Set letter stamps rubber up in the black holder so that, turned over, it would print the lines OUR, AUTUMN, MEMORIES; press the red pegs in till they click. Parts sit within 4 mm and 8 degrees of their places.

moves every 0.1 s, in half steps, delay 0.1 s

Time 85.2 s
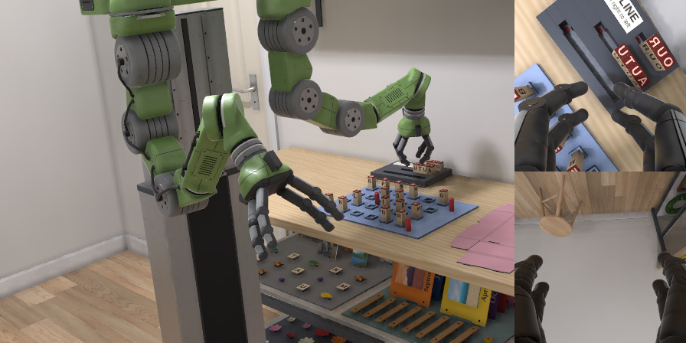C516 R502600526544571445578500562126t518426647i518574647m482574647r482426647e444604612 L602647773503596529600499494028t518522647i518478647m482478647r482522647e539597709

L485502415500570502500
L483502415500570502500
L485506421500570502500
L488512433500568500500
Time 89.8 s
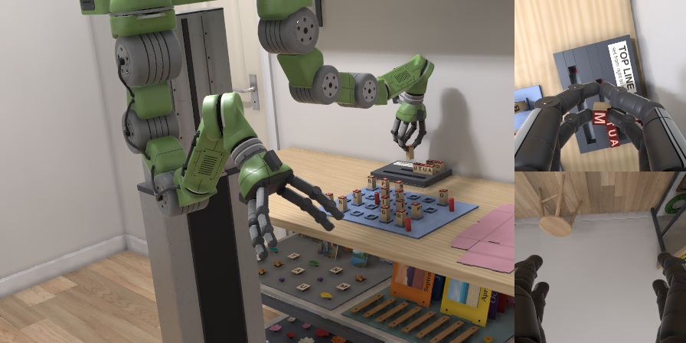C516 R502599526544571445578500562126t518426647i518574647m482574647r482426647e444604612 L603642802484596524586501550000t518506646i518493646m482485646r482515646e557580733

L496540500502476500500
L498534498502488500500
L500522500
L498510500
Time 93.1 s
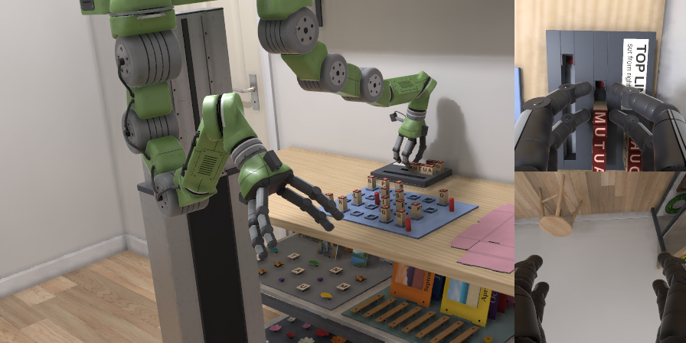C516 R502600526544571445578500562126t518426647i518574647m482574647r482426647e444604612 L603656802482597519575501567024t518520646i518481647m482480646r482520646e561579737

L470462472
L453470451
L431482428500500502500
L416490413
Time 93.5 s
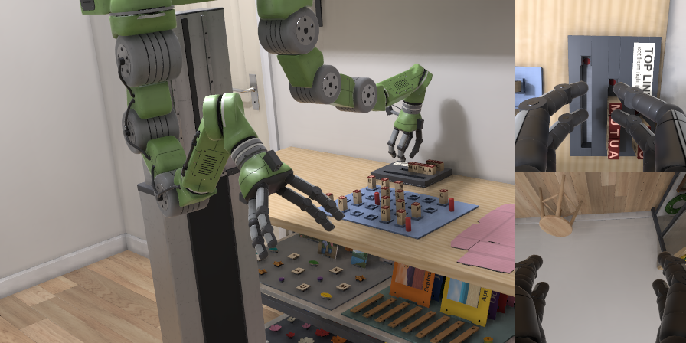C516 R502600526544571445578500562126t518426647i518574647m482574647r482426647e444604612 L596648795483597520575499566028t518522646i518478647m482478647r482522646e549589726

L408498404500500504500
L408500404
L410502406
L410502408
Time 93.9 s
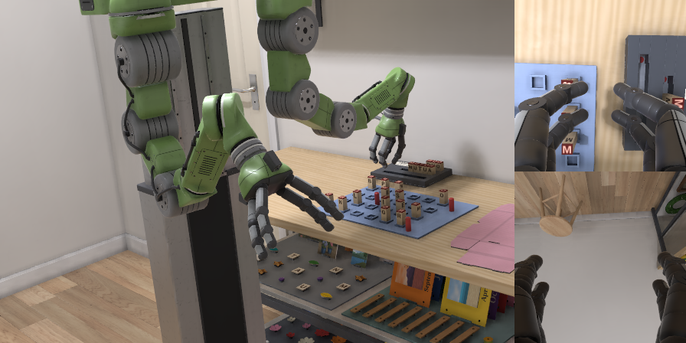C516 R502600526544571445578500562126t518426647i518574647m482574647r482426647e444604612 L577647775483596521575499566028t518522646i518478647m482478647r482522646e531599707

L410502408498500504500
L408502406500500504500
L408502406
L410502406
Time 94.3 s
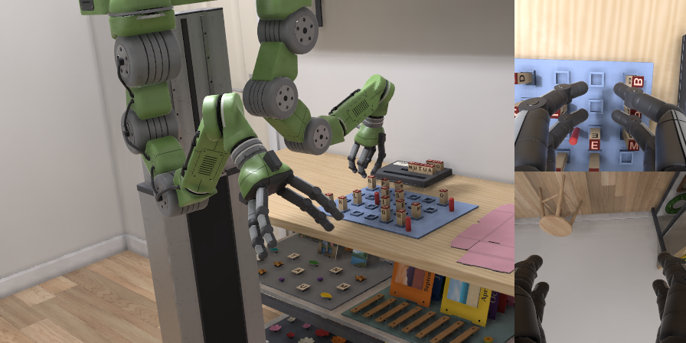C516 R502600526544571445578500562126t518426647i518574647m482574647r482426647e444604612 L558647756482596522575499566028t518522646i518478647m482478647r482522646e511601688

L418506415498500504500
L429514428
L451522451
L472526472500500502500
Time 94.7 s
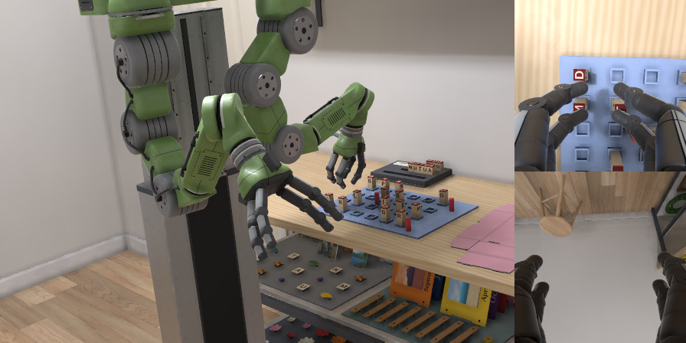C516 R502600526544571445578500562126t518426647i518574647m482574647r482426647e444604612 L542649739481596522576500566028t518522646i518478647m482478647r482522646e496599675

L487518489
L496508496
hold
hold
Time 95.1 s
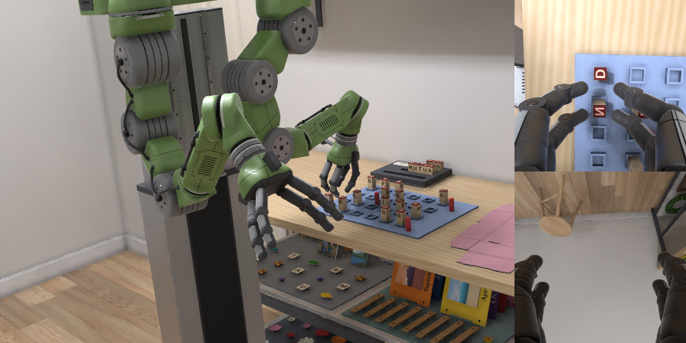C516 R502600526544571445578500562126t518426647i518574647m482574647r482426647e444604612 L540652737481596523576500565028t518522646i518478647m482478647r482522646e493599673

hold
hold
L498500502
L500502504
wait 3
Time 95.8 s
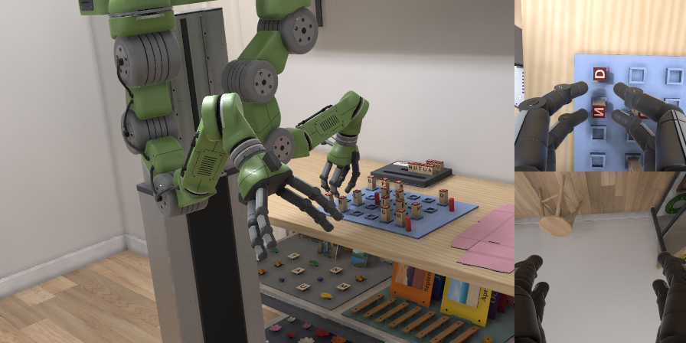C516 R502600526544571445578500562126t518426647i518574647m482574647r482426647e444604612 L540652737481596522576500565028t518522646i518478647m482478647r482522646e494599673

L498510500t500495500i500506500m500505500r500496500
L498520500500502500500
L498522500t500495500i500506500m500505500r500496500
L500518502t500495500i500506500m500505500r500496500
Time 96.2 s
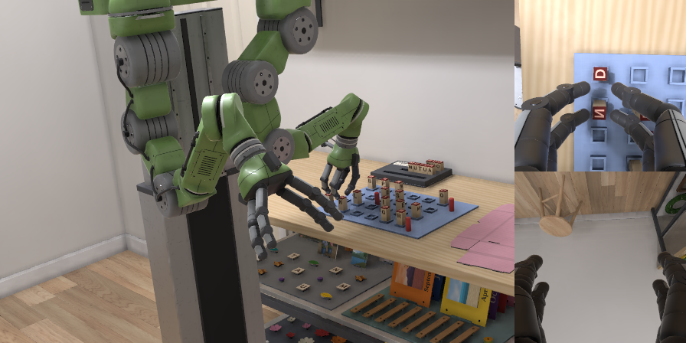C516 R502600526544571445578500562126t518426647i518574647m482574647r482426647e444604612 L540655737481595523576500565019t518518646i518483647m482482647r482519646e493600673

L500510502t500496500i500506500m500505500r500496500
Lt500495500i500506500m500505500r500496500
Lt500495500i500506500m500500499r500501500
Lt500496500i500506500m500500499r500501500
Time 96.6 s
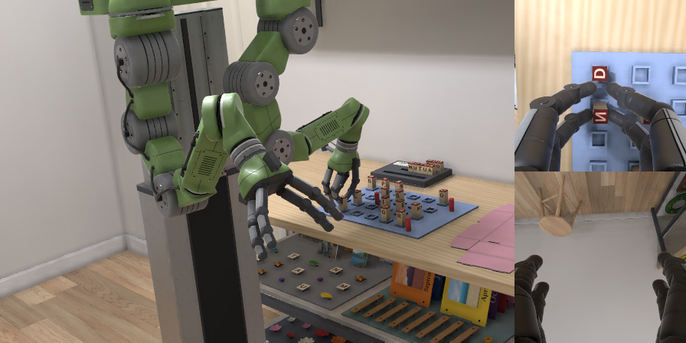C516 R502600526544571445578500562126t518426647i518574647m482574647r482426647e444604612 L540657737481595523576500565007t518512646i518489647m482485647r482517647e493600673

Lt500495501i500506500
Lt500495500
Lt500497500i500502499r500499500
Lt500497497i500507496m500506498r500493497
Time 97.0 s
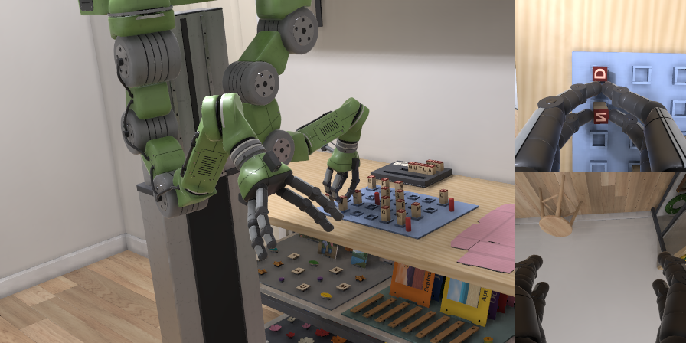C516 R502600526544571445578500562126t518426647i518574647m482574647r482426647e444604612 L540657737481595523576500565000t518507647i518494648m482485646r482518647e493600673

Lt500498498m500505499r500494498
Lt500496498i500508497m500506498r500493498
L498496500t500496499i500507498m500505499r500494499
L498488500
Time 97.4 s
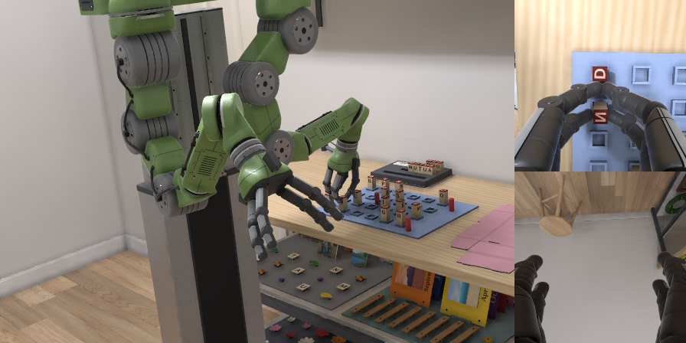C516 R502600526544571445578500562126t518426647i518574647m482574647r482426647e444604612 L540657737481595523576500565000t518508646i518495647m482485646r482516646e493600673

L500468502
L502446504
L509438511i500506497m500506498
L520442527
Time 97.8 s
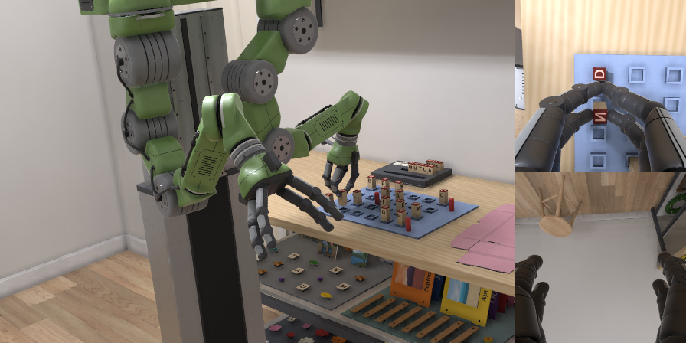C516 R502600526544571445578500562126t518426647i518574647m482574647r482426647e444604612 L540648737481596523576500565000t518508647i518496647m482485647r482515647e495598674

L537460550498498500500t500497498i500505497
L554480569
L570492586
L576498593
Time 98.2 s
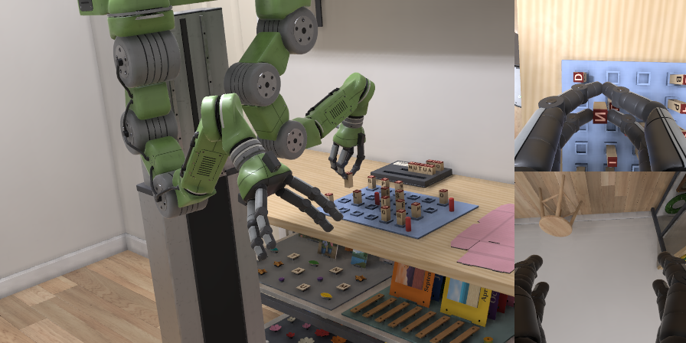C516 R502600526544571445578500562126t518426647i518574647m482574647r482426647e444604612 L549641748481596522576501565000t518508646i518496647m482485647r482515647e509598686

L578498597
L578498597
L578498597502498498500
L576500595t500497499
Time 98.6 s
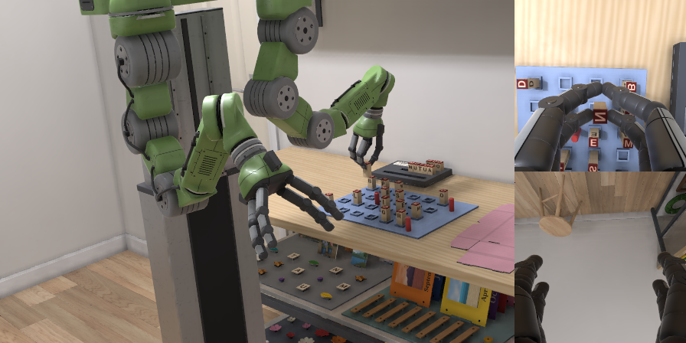C516 R502600526544571445578500562126t518426647i518574647m482574647r482426647e444604612 L567641768480596521575502566000t518508646i518496646m482485647r482515647e528596705

L576500595
L578498597i500504498
L578498597
L576498595t500498498
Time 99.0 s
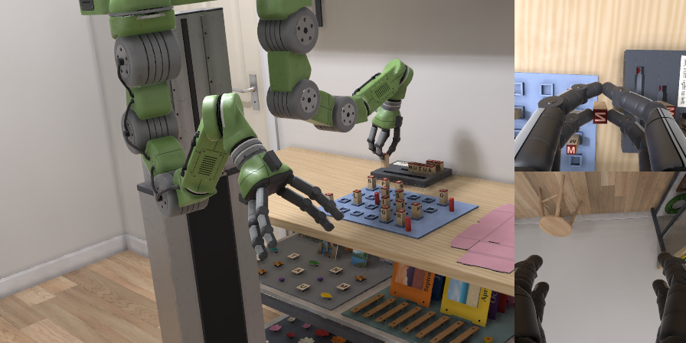C516 R502600526544571445578500562126t518426647i518574647m482574647r482426647e444604612 L582641786479596521575502566000t518508646i518495646m482485647r482515647e541592719

L567500584
L556502569504500496500
L537508546
L522516525t500497499
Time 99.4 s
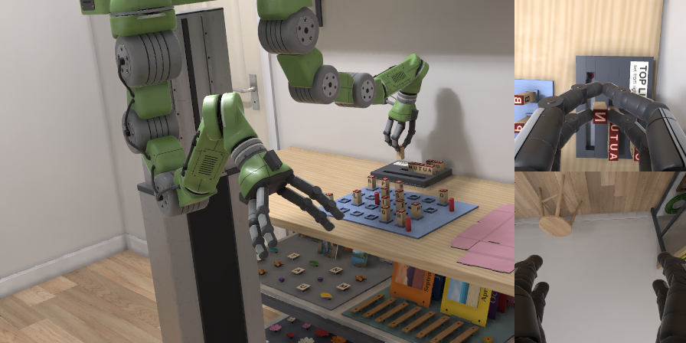C516 R503599526544571445578500562126t518426647i518574647m482574647r482426647e444604612 L598642805479596521574502567000t518509646i518496646m482485647r482516647e558578737

L509532509502500498500
L502542502
L498536498
L498524498
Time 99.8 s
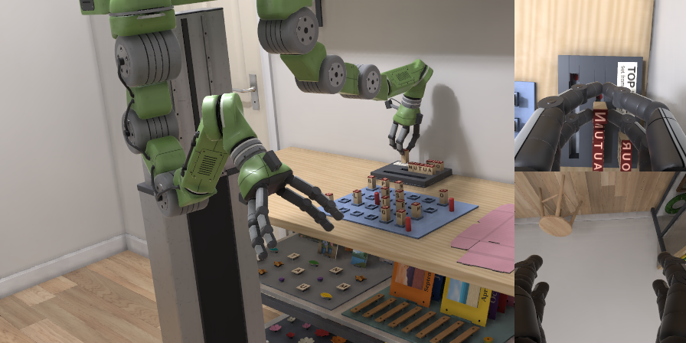C516 R502600526544571445578500562126t518426647i518574647m482574647r482426647e444604612 L600648807479595521574501567000t518508646i518496646m482485647r482516647e560577739

L498512500
L498502500
hold
hold
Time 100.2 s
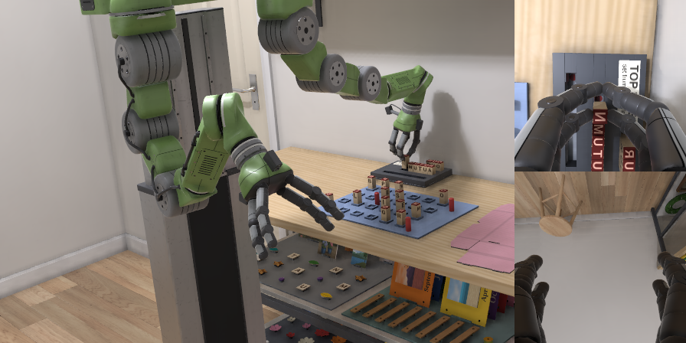C516 R502600526544571445578500562126t518426647i518574647m482574647r482426647e444604612 L600651807480596522574501567000t518508646i518496646m482485647r482515647e559578739

Lt500498499
hold
L498498498
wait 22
L500500494500498496500
L501500490501498492500
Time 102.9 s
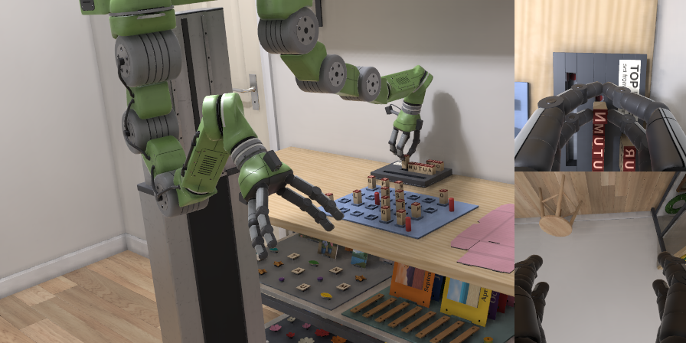C516 R502600526544571445578500562126t518426647i518574647m482574647r482426647e444604612 L600651807480596522574500567000t518509646i518496646m482485647r482515647e559578738

L501500492
L502502494
L500506498
L498512498
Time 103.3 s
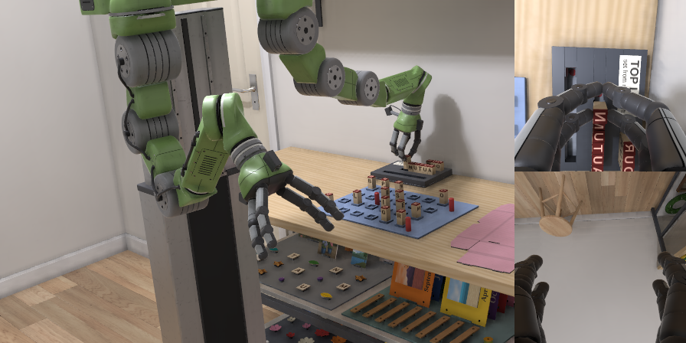C516 R502600526544571445578500562126t518426647i518574647m482574647r482426647e444604612 L601652805483596522574497568000t518509646i518496646m482485647r482516647e558581736

L498514500
L498518500
L498514500
L496510498
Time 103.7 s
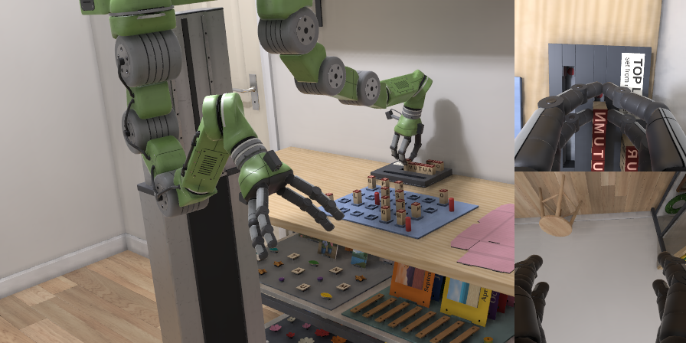C516 R502600526544571445578500562126t518426647i518574647m482574647r482426647e444604612 L601656805483596522574498568000t518509646i518496646m482485647r482516647e558581737

hold
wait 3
L498498500
hold
hold
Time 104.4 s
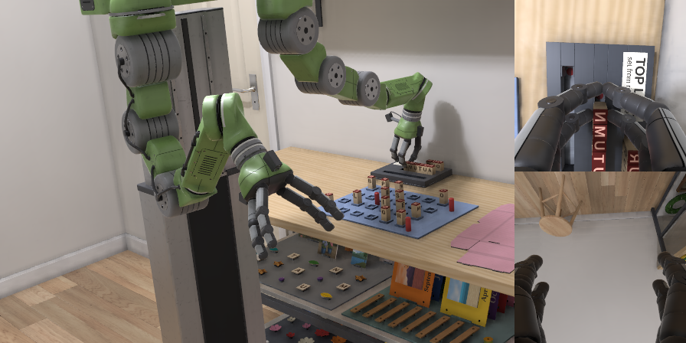C516 R502600526544571445578500562126t518426647i518574647m482574647r482426647e444604612 L601656805483596522574498568000t518509646i518496646m482485647r482516647e558581737

hold
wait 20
L498496500t500501500i500499500m500503499r500497499
L498494500t500509501i500489501m500498500r500502500
L498490498t500514501i500481501m500494500r500506500
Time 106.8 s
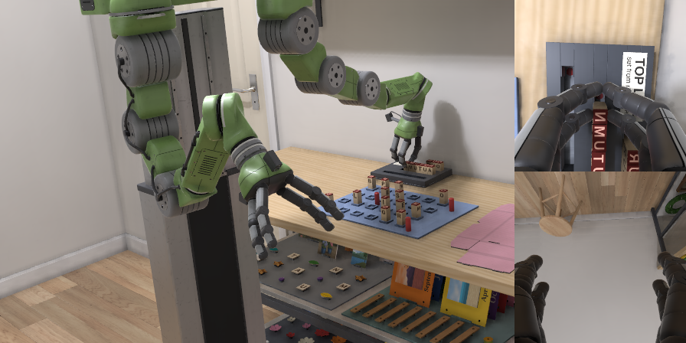C516 R502600526544571445578500562126t518426647i518574647m482574647r482426647e444604612 L601656805483596522574498568003t518511646i518493646m482484647r482516647e558581737

L496476494500498498500m500493500r500506500
L493462490500492500500i500490500
L488462475500476500500
L483468455500460502500m500499500
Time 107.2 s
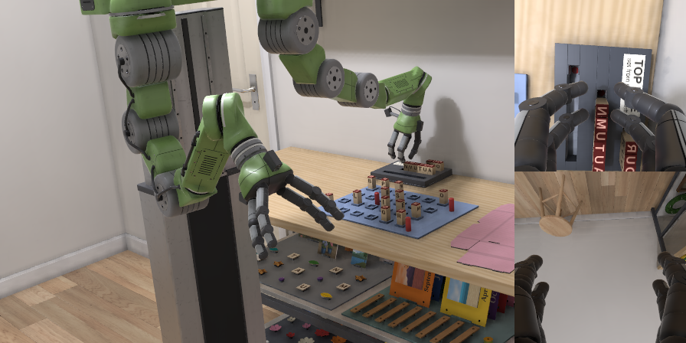C516 R502599526544571445578500562126t518426647i518574647m482574647r482426647e444604612 L600650803482596521568497573030t518523647i518477647m482478647r482522647e557582735

L476482435498446502500
L471492422498436502500
L470500414498432502500t500499500i500501500
L470500414496432502500
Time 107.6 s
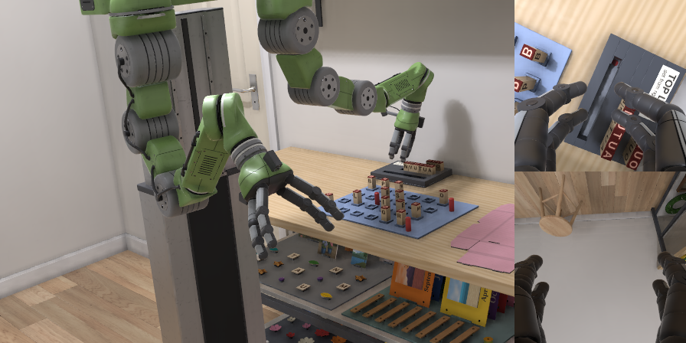C516 R502600526544571445578500562126t518426647i518574647m482574647r482426647e444604612 L594648787475596511531497595030t518523647i518477647m482478647r482522647e553588727

L471500416496432502500
L473500416496432502500
L472502414496432502500
Re500502500 L475502415496432502500e472504468
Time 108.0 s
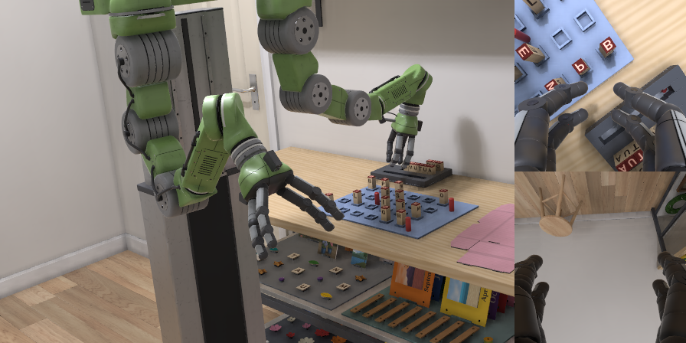C516 R502600526544571445578500562126t518426647i518574647m482574647r482426647e444604612 L589647771473596499489498599029t518522647i518478647m482478647r482522647e549591722

L477506423496430502500
L482512433496434502500
L485522453496448502500
L490524473496464500500
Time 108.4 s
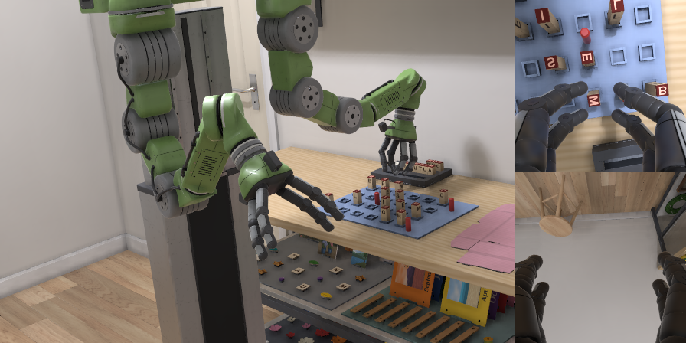C516 R502600526544571445578500562126t518426647i518574647m482574647r482426647e444604612 L585649755476596485444499583029t518522647i518478647m482478647r482522647e542594715

L495516488496482500500
hold
hold
hold
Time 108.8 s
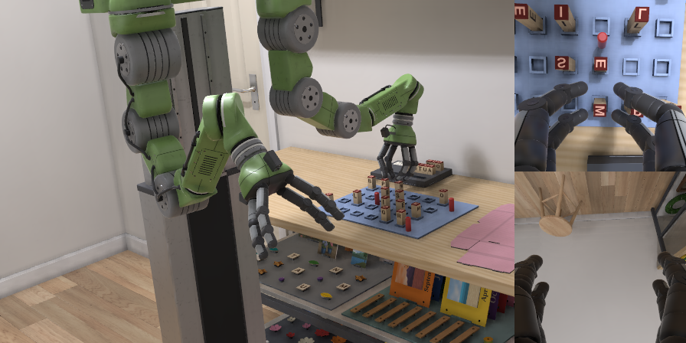C516 R502600526544571445578500562126t518426647i518574647m482574647r482426647e444604612 L584652753478596481435500576029t518522647i518478647m482478647r482522647e540597714

L496508498t500497500i500503500m500503500r500497500
L496520498t500495500i500506500m500506500r500495500
L496522498t500495500r500495500
L498516500t500495500i500506500m500506500r500494500e498504498
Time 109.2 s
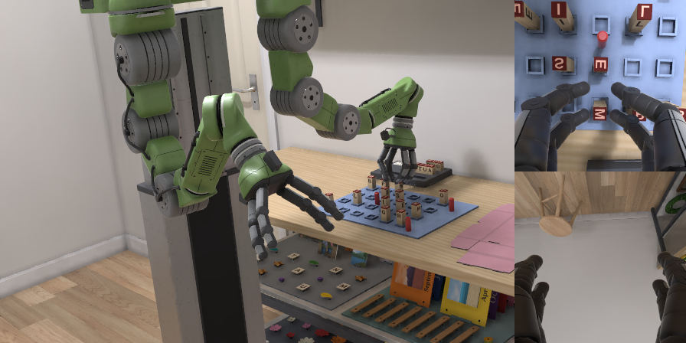C516 R502600526544571445578500562126t518426647i518574647m482574647r482426647e444604612 L584655753477595481435500576021t518518647i518481647m482481647r482519647e540598714

L498508500t500495500i500506500m500506500r500494500e498498498
Re498500502 Lt500495500i500506500m500506500r500494500e498494498
Lt500495500i500506500m500501500r500499500
Lt500495500i500506500m500500499r500500499
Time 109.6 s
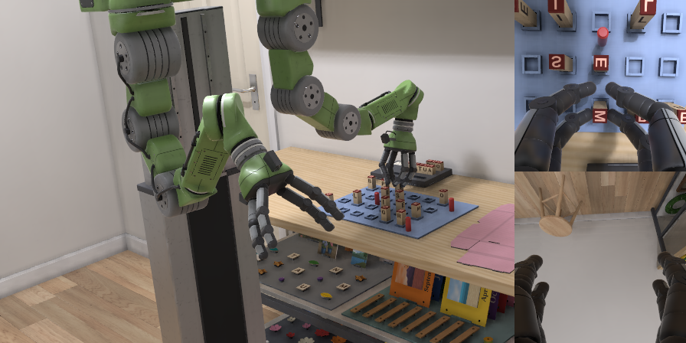C516 R502600526544571445578500562126t518426647i518574647m482574647r482426647e444603612 L584656753478596481435500576007t518511647i518489647m482485648r482516648e540598714

Lt500495500i500506500
Lt500495500i500505500
Lt500498499i500504498m500506498r500494498
Lt500495497i500509495m500512496r500488496
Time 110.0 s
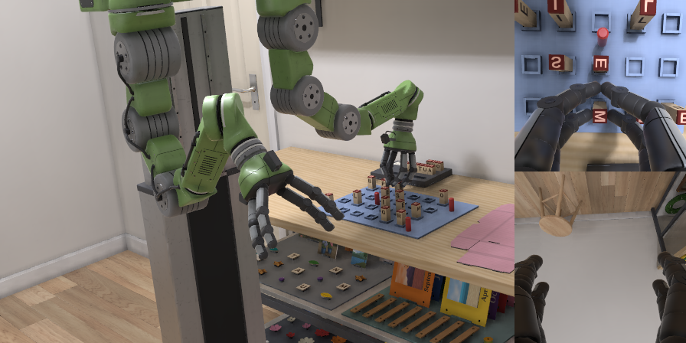C516 R502600526544571445578500562126t518426647i518574647m482574647r482426647e444603612 L584657753478596481435500576000t518507647i518494647m482485647r482515647e540598714

Lm500512496
Lt500498499i500503498m500506498r500494498
L498494500m500506498r500494498
L498488500
L496466500500504500500
L498444500500510500500
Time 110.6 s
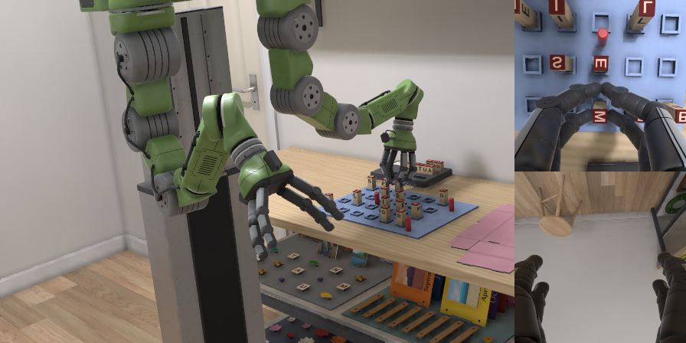C516 R502600526544571445578500562126t518426647i518574647m482574647r482426647e444603612 L584655753477595481435500576000t518507646i518494646m482485647r482515647e540596714

L503436508500530500500
L507440520500550500500
L520458535500564500500
L533478548500568500500
